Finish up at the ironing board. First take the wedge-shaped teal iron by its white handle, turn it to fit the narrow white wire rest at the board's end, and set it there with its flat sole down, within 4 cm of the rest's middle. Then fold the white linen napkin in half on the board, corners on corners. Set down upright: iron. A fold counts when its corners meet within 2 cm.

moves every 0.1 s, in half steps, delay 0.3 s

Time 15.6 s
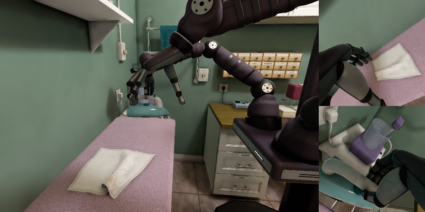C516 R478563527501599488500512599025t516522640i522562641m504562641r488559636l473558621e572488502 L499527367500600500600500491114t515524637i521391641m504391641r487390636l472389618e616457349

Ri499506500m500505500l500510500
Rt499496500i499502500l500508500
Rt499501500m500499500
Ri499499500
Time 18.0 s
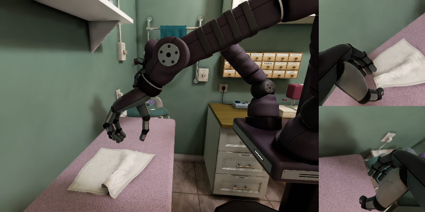C516 R475548472501600491438507578053t515508639i521576641m504576641r488577636l473579621e580475490 L479552360500600504599501484042t515487640i521430641m504430640r488429636l473426621e592464350

R496532371500450506500e477516473 L468544487502504501500
R495532373500450506500e474520471 L468544487502504501500
R494532371501448506500e471524468 L468546489502504501500
R494532371501448506500e469528467 L470548489502504501500
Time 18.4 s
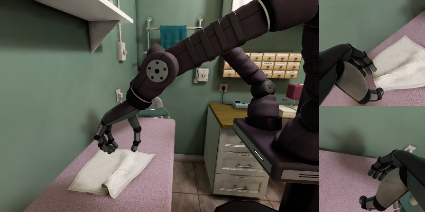C516 R474554449500600492416504555053t515508639i521576641m504576641r488577636l473579621e577477486 L473561357500600505598501481042t515487639i521430641m504429640r488429636l473426621e583470348

R494530371502448508500 L475550490502504501500
R496530369500458506500 L477552491
R495532365499468504500 L482556492
R495544367499482502500 L484558496500502502500
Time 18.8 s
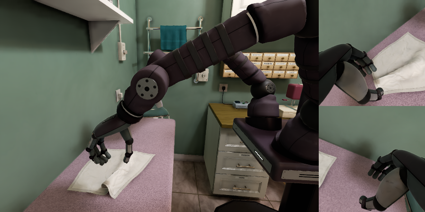C516 R472559431500600493405502532053t515508639i521576641m504576641r488577636l473579621e574480482 L468568356500600507598501479042t515487639i521430641m504429640r488429636l473426621e578475346

R495560373 L489560497
R498576402 L493558498
R499586432e466558449 L496552501
R499582465 L500542500
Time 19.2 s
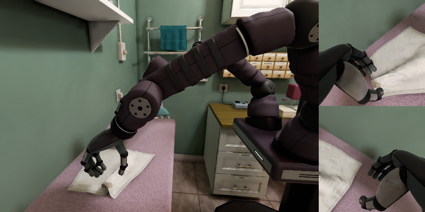C516 R471565410499600493401500515053t515508639i521576641m504576641r488577636l473579621e569485473 L465577354500600507598502478042t515487639i521430641m504429640r488429636l473426621e573480344

R501568487 L500530502
R501544498 L502518501
hold
hold
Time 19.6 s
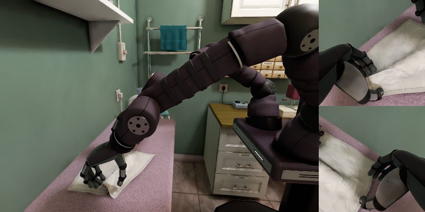C516 R470578399499600493401500515053t515508639i521576641m504576641r488577636l473579621e563494463 L464585354500600507597502478042t515487639i521430641m504429640r488429636l473426621e569484344

hold
hold
hold
hold
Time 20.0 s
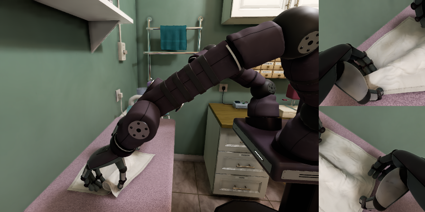C516 R470582398498600493401500515053t515508639i521576641m504576641r488577636l473579621e562496462 L464587354499600507597502478042t515487639i521430641m504429640r488429636l473426621e568485344

L503496503
L505496503
hold
R502498501
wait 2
L500498502
L501502504
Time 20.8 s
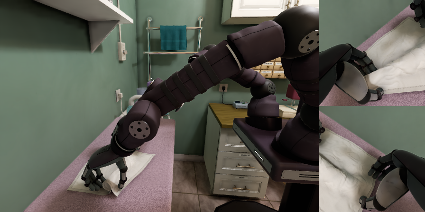C516 R470582398498600493401500515053t515508639i521576641m504576641r488577636l473579621e562496462 L464587354499600507597502478042t515487639i521430641m504429640r488429636l473426621e569485344

L499506504
L501508504
L500506502t500503500i500497500m500497500r500497500l500498500
L504506501
L508506500t500505500i500494500m500495500r500495500l500495500
L510506499t500505500i500496500
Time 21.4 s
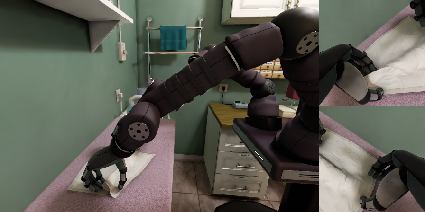C516 R470582398498600493401500515053t515508639i521576641m504576641r488577636l473579621e562496462 L464588354499600507597502478042t515487639i521430641m504429640r488429636l473426621e568485344

L512506499t500509501i500495500m500495500r500495500l500495500
L514506499t500510501
L514506499t500514500i500495500m500495500r500495500l500495500
L516506498t500514500
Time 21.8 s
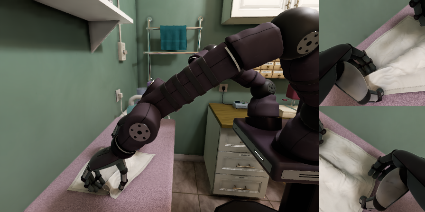C516 R470582398498600493401499515053t515508639i521576641m504576641r488577636l473579621e562496462 L464589354499600507597502478049t515488639i521424641m504424641r488424636l472421621e568486344

L514506499t500515499i500494500m500495500r500495500l500495500
L514506499t500512499i500496500
L514506499t500513499i500495500m500495500r500494500l500495500
L514504499500500500500t500510499m500496500r500496500
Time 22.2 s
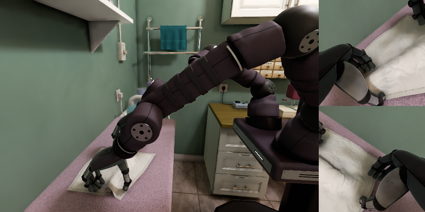C516 R470582398498600493401500515053t515508639i521576641m504576641r488577636l473579621e562496462 L465588354499600507597502478064t515498639i521419641m504419641r487418636l472415621e569485344

L514504499t500510499i500495500m500493500r500495500l500494499
L514504499m500494500
L514504499t500506500i500494500m500492501r500495500l500495500
L512504499t500502500i500496500m500493501
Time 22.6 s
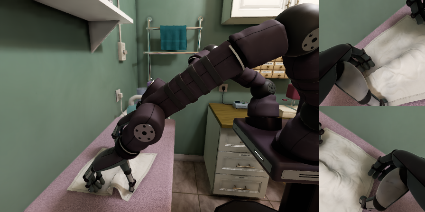C516 R470582398498600493401500515053t515508639i521576641m504576641r488577636l473579621e562496462 L467589354499600507597502478085t515512638i521413641m504412640r487412636l472409621e570484343

L512504499t500503500i500495500m500491501r500494500l500496500
L513504501t500501500m500491500r500496500l500497500
R502498501 L513504501t499504500i500495500m499489500r500495500l500495500
L513504501t499502500m499491500
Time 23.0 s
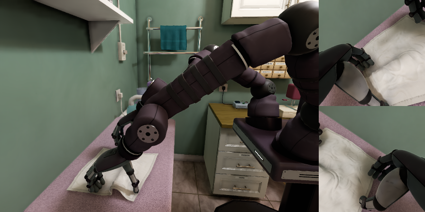C516 R470582398498600493401499515053t515508639i521576641m504576641r488577636l473579621e562496462 L468589353499600507597502478094t515516638i521407641m504407640r487407636l472404621e571483343

L513504501t500503500i500495500m499491500r500495500
L512504499l500498500
L512504499t500504499i500495500m500492500r500494500l500497501
L512504499t500503499r500496500
